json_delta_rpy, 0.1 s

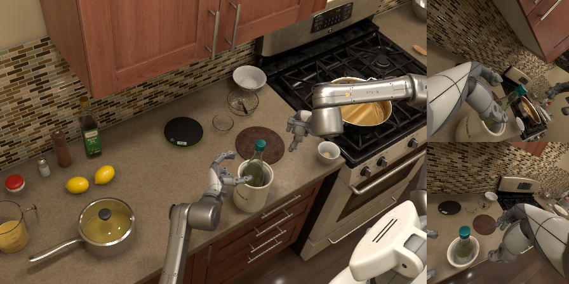R 567 -234 357, 13 18 -97, 72 -70 -3, 62, tips 12 12 134, 26 89 135, 6 90 135, -11 44 71. L 612 -83 264, -2 -98 -18, -100 2 0, 79, tips 11 -3 134, 26 -99 136, 7 -99 135, -11 -44 71. Camera -25 577 1457, 49 -41 -77, -56 -82 8

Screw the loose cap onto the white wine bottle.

{"right": {"position": {"x": -6.7, "y": -6.3, "z": 0.6}, "rotation": {"roll": 1.2, "pitch": -1.2, "yaw": 1.7}, "grip": 0.60}, "left": {"position": {"x": -4.0, "y": 10.8, "z": 3.4}}}
